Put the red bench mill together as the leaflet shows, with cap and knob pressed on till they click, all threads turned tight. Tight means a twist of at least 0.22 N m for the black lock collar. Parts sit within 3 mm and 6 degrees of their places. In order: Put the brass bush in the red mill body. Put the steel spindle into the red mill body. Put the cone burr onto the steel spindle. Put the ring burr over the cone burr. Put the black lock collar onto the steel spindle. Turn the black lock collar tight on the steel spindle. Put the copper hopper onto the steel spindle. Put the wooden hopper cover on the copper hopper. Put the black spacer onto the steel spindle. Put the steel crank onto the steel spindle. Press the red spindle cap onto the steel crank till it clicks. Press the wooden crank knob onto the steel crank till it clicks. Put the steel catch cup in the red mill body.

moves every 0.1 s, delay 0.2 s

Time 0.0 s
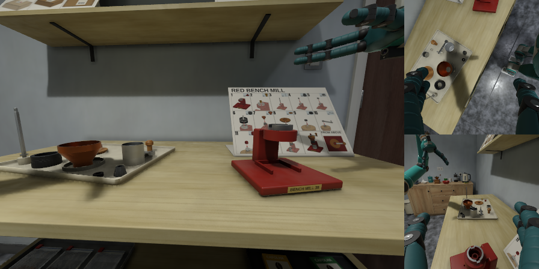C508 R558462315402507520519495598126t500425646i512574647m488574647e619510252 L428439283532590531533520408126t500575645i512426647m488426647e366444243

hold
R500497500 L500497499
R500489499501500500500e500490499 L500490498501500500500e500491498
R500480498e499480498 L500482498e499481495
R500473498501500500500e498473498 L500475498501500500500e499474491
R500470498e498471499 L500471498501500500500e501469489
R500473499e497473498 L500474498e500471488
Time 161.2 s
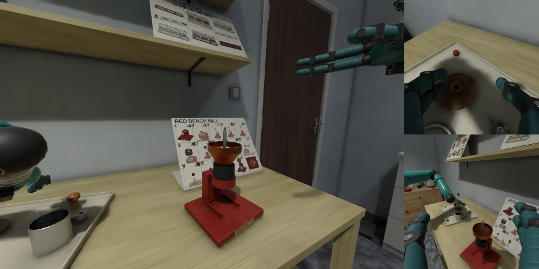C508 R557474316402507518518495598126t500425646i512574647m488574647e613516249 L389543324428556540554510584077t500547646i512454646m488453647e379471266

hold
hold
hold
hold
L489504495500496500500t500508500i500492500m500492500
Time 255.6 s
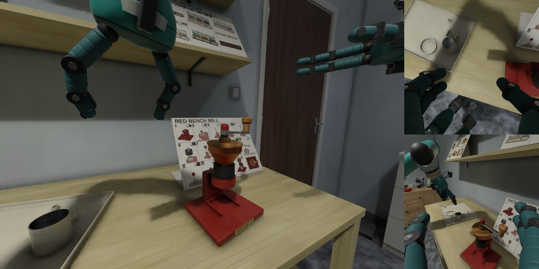C508 R557473316402507519518495598126t500425646i512574647m488574647e613516249 L467500302461586533573507568078t500548645i512453647m488453647e419429277

L464549502515488514500
L469552504513490513500
L473555506512492513500
L475554507511493512500
L477551507509494511500
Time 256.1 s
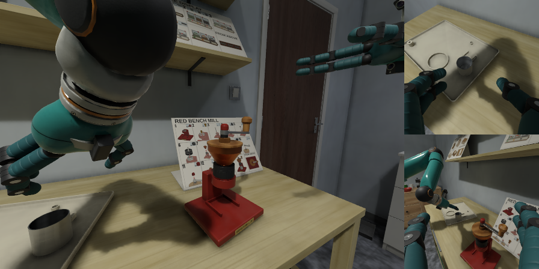C508 R557473316402507519518495598126t500425646i512574647m488574647e613516249 L447527303433561543555502583078t500548645i512453647m488453647e430444288

L478547507507495510500
L480540507505496507500e512537508
L482532507503497505500
L485523507502499503500
L488515506
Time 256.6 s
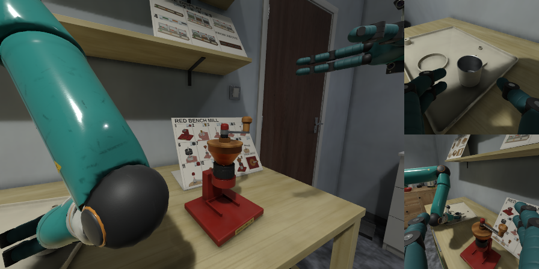C508 R557473316402507519518495598126t500425646i512574647m488574647e613516249 L435550307420543542547501588078t500548645i512453647m488453647e438467294

L493508503
hold
L500500500
hold
L499500500
L493502502
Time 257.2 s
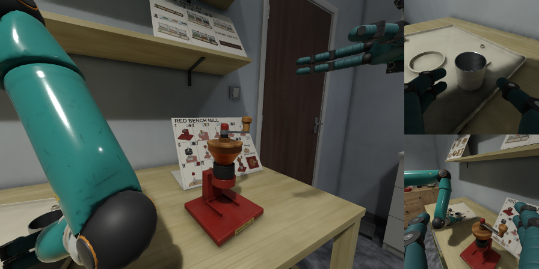C508 R557473316402507519518495598126t500425646i512574647m488574647e613516249 L432554309420542542547500588078t500548645i512453647m488453647e437470294

L487504505
L485505507
L486505507
L488504506
L490503504
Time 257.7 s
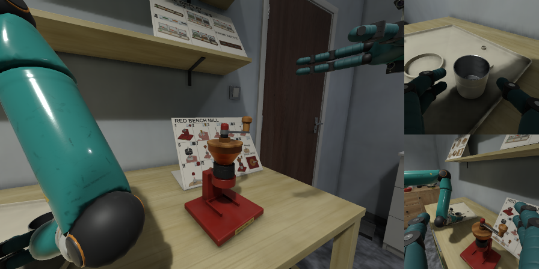C508 R557473316402507519518495598126t500425646i512574647m488574647e613516249 L426556312420542543547500588078t500548645i512453647m488453647e433470294

hold
L499501501
hold
L500500500
Lt500495500i500504500m500504500
Lt500487500i500512500m500512500
